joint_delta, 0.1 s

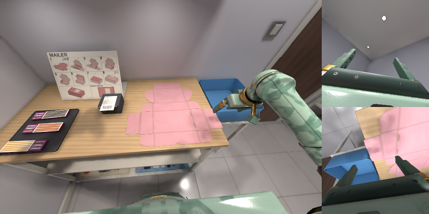R joints 25 53 -11 125 99 -128 81, 437 -344 150, 34 1 -94, 2 100 2, 110. L joints -13 116 39 124 35 142 -77, 225 307 713, -57 -7 82, 39 85 35, 110. Torso joints 360. Base. Head -5 49. Camera 136 -6 544, 66 -5 -75, -8 -100 0

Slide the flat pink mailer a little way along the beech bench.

R500500501500501500500500 L467537505512521506485500 B500500500
